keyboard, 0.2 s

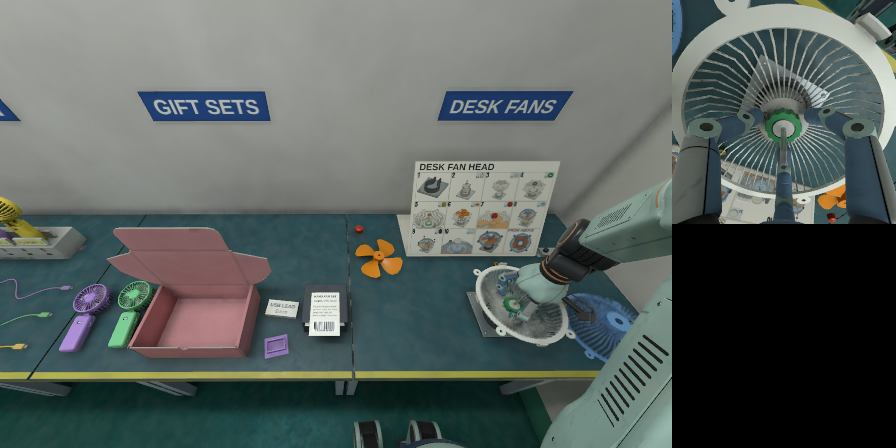R 465 609 277, -1 100 0, -100 -1 4, 54, tips 0 -35 146, 30 17 146, -30 18 146. Base. Camera 708, 0 74 67, 100 0 0

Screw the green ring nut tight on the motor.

> x9 thumb 0 2 0 index -2 -1 0 middle 2 -1 0
